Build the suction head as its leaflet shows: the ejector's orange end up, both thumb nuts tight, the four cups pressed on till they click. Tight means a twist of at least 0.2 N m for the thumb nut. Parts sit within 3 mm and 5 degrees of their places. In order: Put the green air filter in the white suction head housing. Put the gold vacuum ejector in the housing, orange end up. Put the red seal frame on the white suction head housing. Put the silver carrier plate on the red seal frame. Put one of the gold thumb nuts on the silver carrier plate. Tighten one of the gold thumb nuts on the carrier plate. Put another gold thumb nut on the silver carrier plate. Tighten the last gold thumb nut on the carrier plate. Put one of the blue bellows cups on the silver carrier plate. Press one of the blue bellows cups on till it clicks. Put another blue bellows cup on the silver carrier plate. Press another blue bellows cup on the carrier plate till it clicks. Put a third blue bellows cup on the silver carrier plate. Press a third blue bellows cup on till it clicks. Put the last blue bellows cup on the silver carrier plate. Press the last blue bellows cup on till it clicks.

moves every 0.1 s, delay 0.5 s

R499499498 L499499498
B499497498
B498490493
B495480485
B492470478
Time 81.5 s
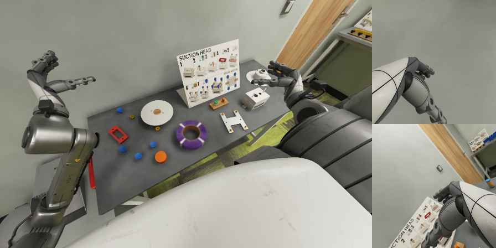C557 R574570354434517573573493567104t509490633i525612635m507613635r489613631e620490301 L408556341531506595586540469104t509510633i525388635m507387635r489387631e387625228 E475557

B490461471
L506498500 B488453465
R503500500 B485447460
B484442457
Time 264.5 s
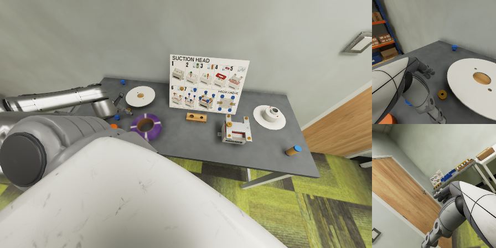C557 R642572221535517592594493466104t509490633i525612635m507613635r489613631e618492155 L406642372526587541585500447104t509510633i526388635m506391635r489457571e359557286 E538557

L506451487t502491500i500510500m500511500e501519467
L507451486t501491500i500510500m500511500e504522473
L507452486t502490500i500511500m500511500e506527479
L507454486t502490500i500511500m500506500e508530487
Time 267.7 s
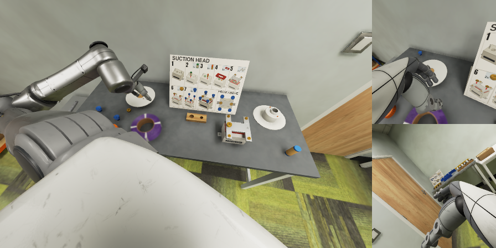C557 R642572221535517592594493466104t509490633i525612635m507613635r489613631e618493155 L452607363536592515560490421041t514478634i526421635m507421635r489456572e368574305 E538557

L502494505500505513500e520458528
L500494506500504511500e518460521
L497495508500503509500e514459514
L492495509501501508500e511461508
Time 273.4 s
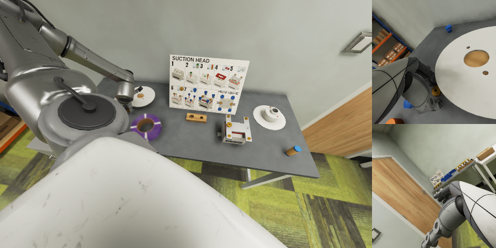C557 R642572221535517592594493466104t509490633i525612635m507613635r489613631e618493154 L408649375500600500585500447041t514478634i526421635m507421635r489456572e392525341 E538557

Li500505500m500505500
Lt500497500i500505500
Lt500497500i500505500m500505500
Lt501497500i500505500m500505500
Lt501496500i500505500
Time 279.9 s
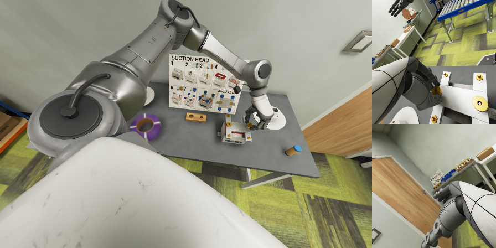C557 R642572220535517592594493466104t509490633i525612635m507613635r489613631e616492155 L574620327497600500447498585018t515469634i525434635m506434635r489453560e487537366 E538557

Lt499491498
L498499500t499491498
Lt499491498
Lt499491498m500502499
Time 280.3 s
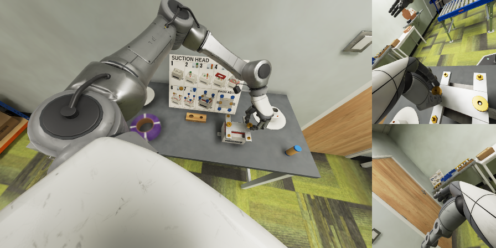C557 R642572220535517592594493466104t509490633i525612635m507613635r489613631e616492155 L574620327497600500447498585018t515469634i525434635m506434635r489453560e487537366 E538557

Lt499491498
L498500500499500500500t498491498
L499502501498500500500t498491498
L499503501t498491498
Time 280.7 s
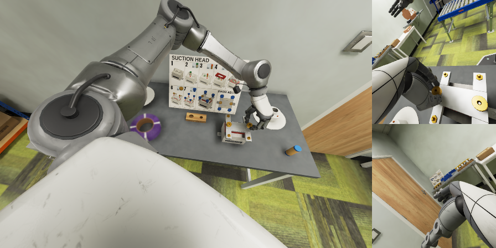C557 R642572220535517592594493466104t509490633i525612635m507613635r489613631e616492155 L574620327497600500447498585018t515469634i525434635m506434635r489453560e487537366 E538557

L499504500t498491498
L498505499t498491498
L498503499t498491497
Lt498491497
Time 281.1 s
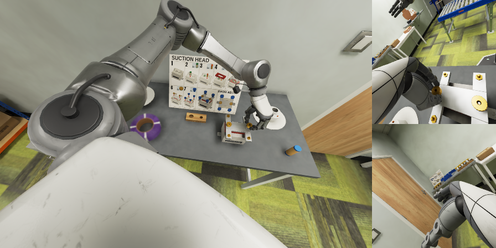C557 R642572220535517592594493466104t509490633i525612635m507613635r489613631e616492155 L574621328497600499447499585018t515468634i525434635m506434635r489453560e487538366 E538557

Lt498491497m500503499
Lt498491497
Lt498491498
L498500500499511499500t498491498
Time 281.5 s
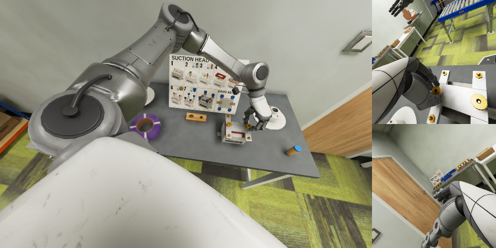C557 R642572220535517592594493466104t509490633i525612635m507613635r489613631e616492155 L574623328497600498447500585018t515468634i525434635m506434635r489453560e487540366 E538557

L498500500499528499500t498491498
L498500500499542499500t497491498
L499500500499550499500t498490497i500507498m500504499
L499500500500553500500t498488497i499508498
L498500500500555500500t498488497m500505499
L498500500500555500500t497488497m500505498
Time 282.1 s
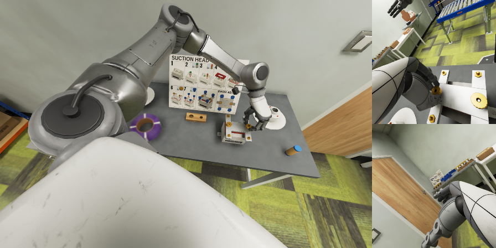C557 R642572220535517592594493466104t509490633i525612635m507613635r489613631e617492155 L574623328498600498452501588018t516468634i525433635m506434635r489453560e488541366 E538557

L498500501500555500500t497488497e545492468
L499500501500555499500t497488497
L499500501500555499500t497488496
L499500501501555499500t497488497
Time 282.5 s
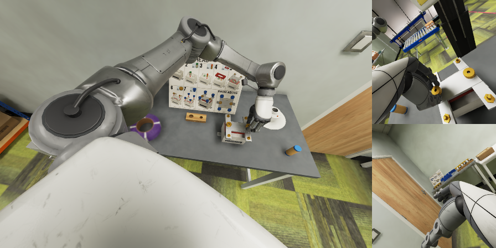C557 R642572220535517592594493466104t509490633i525612635m507613635r489613631e616492155 L574623328498600498530503595018t516467633i526433636m506434635r489453560e508547356 E538557

L499500501501555499500t497488496
L499500501500555499500t497489497
L500500501500555499500t497488496
L500500501500555499500t497488496
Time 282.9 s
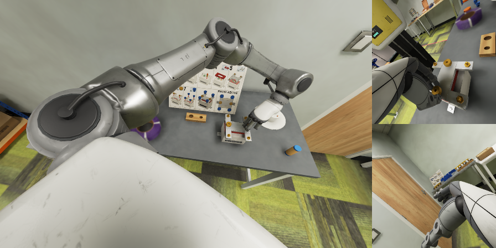C557 R642572221535517592594493466104t509490633i525612635m507613635r489613631e616492155 L574623328498600497590503543018t516467634i525433636m506434635r489453560e523542345 E538557

L500500501500554499500t497488496e498470496
L500499501499554498500t497488497
L500499500499555498500t497488497
L500499500499555498500t497487497
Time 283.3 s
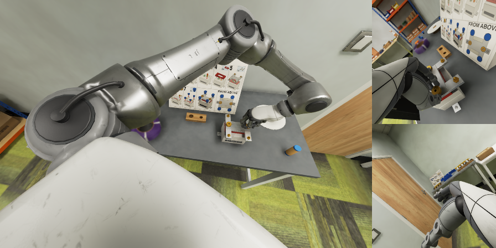C557 R642572221535517592594493466104t509490633i525612635m507613635r489613631e616492155 L574623328498600497596501473018t516467634i525433636m506434635r489453560e527535341 E538557

L500499500499554499500t497487497
L500499499499554499500t497486496
L500499499498554498500t497486496i500506498m500503499
L499500499498554498500t496486496e467486519
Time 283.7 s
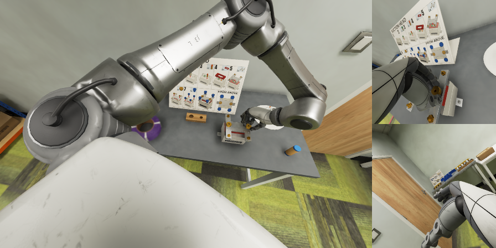C557 R642572221535517592594493466104t509490633i525612635m507613635r489613631e617492155 L574623328497600498536499407018t516468634i525434636m506434635r489453560e525520341 E538557

L498500499498554498500t496486496
L498499499498554499500t496486496e472486512
L499500499498554499500t496486496e489479498
L499500499498554498500t496487496
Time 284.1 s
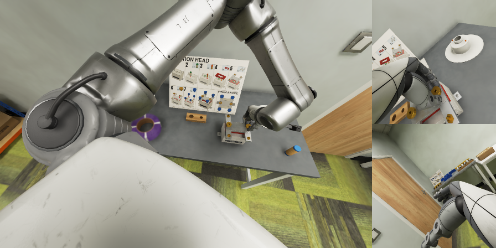C557 R642572221535517592594493466104t509490633i525612635m507613635r489613631e617492155 L574623328497600499456497410018t515469634i525435635m506435634r489453560e514512347 E538557

L500499500497554498500t496487496
L499499500498540499500t496487496
L499499500499518500500t496486496
L499499501t496487496
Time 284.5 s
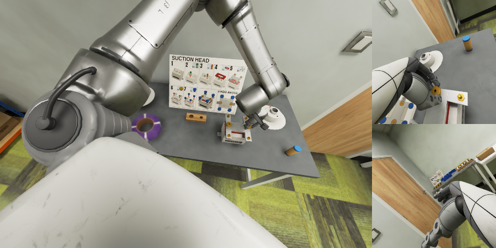C557 R642572220535517592594493466104t509490633i525612635m507613635r489613631e617492154 L574624328497600499404497471018t515468634i526435635m506435635r489453560e504505350 E538557

Lt496487496
Lt496487496
Lt496488497
Lt497491498i499505499m500503499
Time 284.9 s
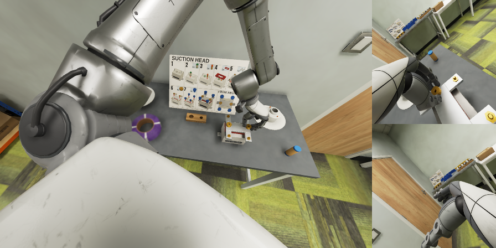C557 R642572220535517592594494466104t509490633i525612635m507613635r489613631e616492155 L574624328498600499407498537017t515469634i526435635m506435635r489453560e513497340 E538557

L499499500500499500500t499497500i500501500m500501500
L499499500500498500500t500500499i500499500m500499500
hold
L499500500500495500500t500500499i500499500m500499500
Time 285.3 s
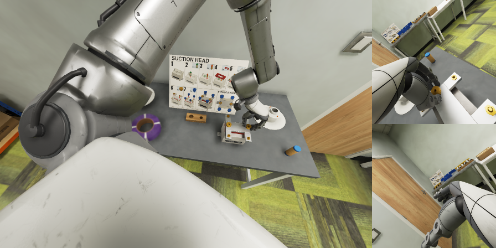C557 R642572220535517592594493466104t509490633i525612635m507613635r489613631e617492154 L574624328498600498407499537017t516468633i526434635m506434635r489453560e514497339 E538557

L499500500500482499500t500501500i500499500m500498500
L499500499500468499500t500503500i500496500m500496500e468520534
L497500499500457500500t499504500i500493500m500493500r500502504e460537544
L496499500501451500500t499504500i499493500r500501505e473543535
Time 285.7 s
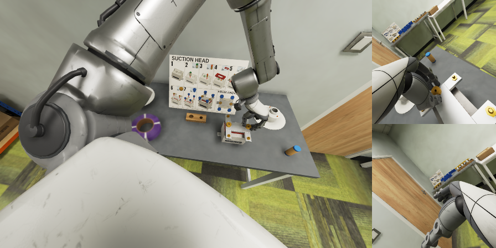C557 R642572220535517592594493466104t509490633i525612635m507613635r489613631e617492155 L574624328498600498406498535020t515470634i527433636m506434635r489453560e513497340 E538557

L498498501502449499500t500502501i499496500r500501506e497535516
L500498499502449499500t500500501r500501506
L500499498502449500500t500498501
L499500499502448500500t500498500m501499500r500502504
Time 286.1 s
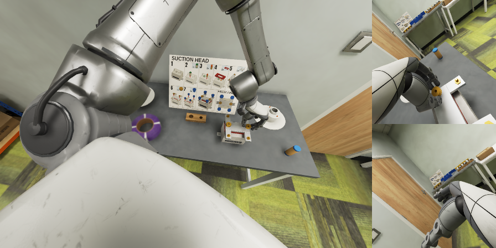C557 R642572221535517592594493466104t509490633i525612635m507613635r489613631e616492155 L574624328498600498400498502026t515473633i527431636m506431635r489453560e502505352 E538557

L499500499501448500500e537516480
L498500499501449501500r500501502
L499499499501449501500
L499500499500449501500
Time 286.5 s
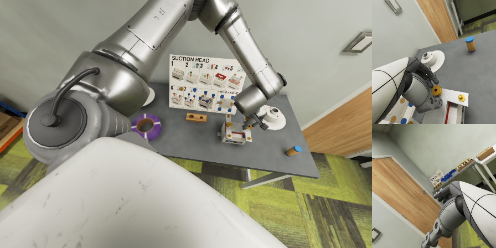C557 R642572220535517592594493466104t509490633i525612635m507613635r489613631e617492154 L574623328500600498426499433033t514475634i526426636m506426635r489455568e506517354 E538557

L500500499500449501500
L499500500500449501500
L499500500500448500500
L498500500500449501500e511520492
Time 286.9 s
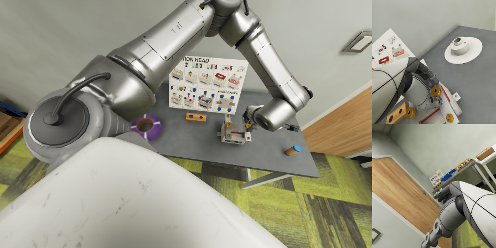C557 R642572221535517592594493466104t509490633i525612635m507613635r489613631e617492155 L574623328501600499493499400032t515473634i526426636m507425635r489457571e518524347 E538557

L499500500500449501500e507515494
L499500500500449500500
L499500500500449500500
L498500501500449500500
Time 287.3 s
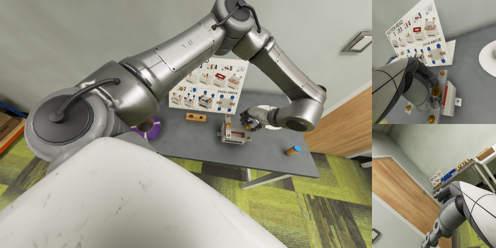C557 R642572221535517592594493466104t509490633i525612635m507613635r489613631e616492155 L574623328501600499564499423032t515473634i526426636m507425635r489457571e524535344 E538557

L498500500500449499500
L498500500500449499500
L499500500499449499500
L499500500499449499500
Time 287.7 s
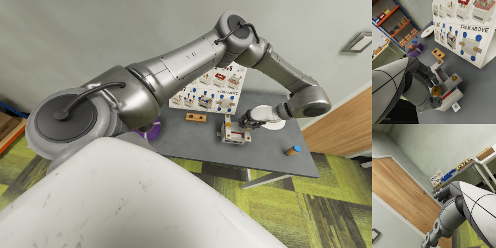C557 R641572221535517592594493466104t509490633i525612635m507613635r489613631e616493155 L574624328500600500598500481032t515473634i526426636m507425635r489457571e525540343 E538557

L498500500499449499500
L498499500499453499500
L498499500499472499500
L499499500499490499500
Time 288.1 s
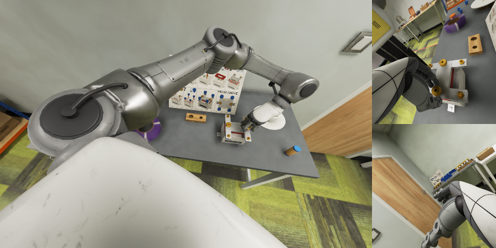C557 R641572220535517592594493466104t509490633i525612635m507613635r489613631e616493154 L573624328500600501584500554032t515473634i526426636m507425635r489457571e518549349 E538557

hold
hold
hold
Li500501500
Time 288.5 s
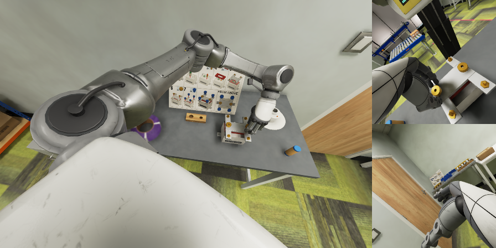C557 R642572220535517592594493466104t509490633i525612635m507613635r489613631e617493154 L574624328500600500526500597032t515473634i526426636m507425635r489457571e503553359 E538557

L497499500500501500500t501496500i500504500m500503500
L498499500500502500500t501495500i500506500m500505500
Li500506500
L499499499500502500500t501496500i500506500m500505500
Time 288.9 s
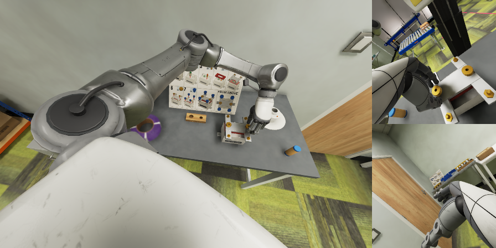C557 R642572220535517592594493466104t509490633i525612635m507613635r489613631e616493154 L574624328500600500517500599032t515473634i526426636m507425635r489457571e500554360 E538557

Lt501496500i500506500m500505500
L499500500500504499500t500501500i500501500
L498500500500516499500m500505500
L498500500501529500500t501494498i499505498m500501499
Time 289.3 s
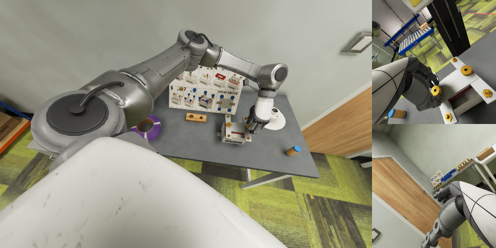C557 R642572220535517592594493466104t509490633i525612635m507613635r489613631e617493154 L574624328500600499519501598024t515470634i526430636m507428635r489457571e501554360 E538557

L499500500501540500500t501486497i499509498m499505498r500499497
L499499500501547500500t502480494i498512496m499507496r500500497
L498499500501551500500t502480494i498513496m499509496r500500497
L498499499501552500500t501481494i497514495r500500497
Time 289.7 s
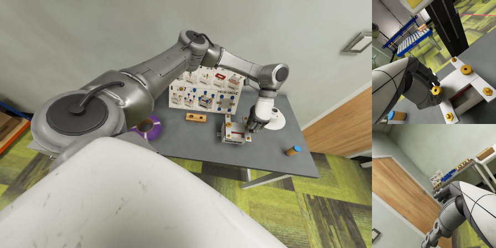C557 R642572220535517592594493466104t509490633i525612635m507613635r489613631e617493154 L574624328501600499522501597020t515469635i526433636m507433635r489457571e502554360 E538557

L498499499502552500500t501481494r500500497
L497499499502551500500t501481494r500500497
L497499500501551500500t501481494i498512496m500507497r500499497
L498499500501552500500t501480493r500499497
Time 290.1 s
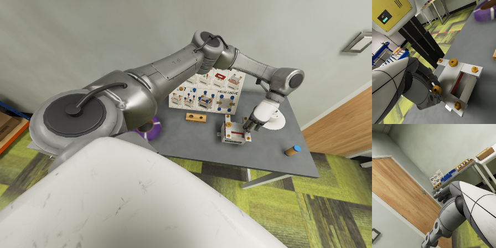C557 R642572220535517592594493466104t509490633i525612635m507613635r489613631e616493154 L574624328501600499577500564017t516466634i526433636m506434635r489456569e517550350 E538557

L497499500501552500500t501480493r500499497
L497499500501551500500t501480493r500499497
L497499501501551500500t501480494
L498498501501551500500t501480494r500499498
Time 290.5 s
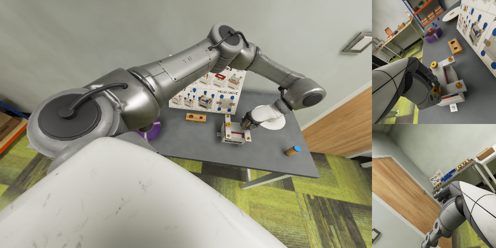C557 R642572220535517592594493466104t509490633i525612635m507613635r489613631e616493154 L573624328501600499600499502016t516467634i526434636m506435634r489456566e523544345 E538557

L498498501501551500500t501480494m501506498r500499499
L497499501500551499500t501480494
L498499501500551499500t501480494e479475511
L498499501500551500500t501480493
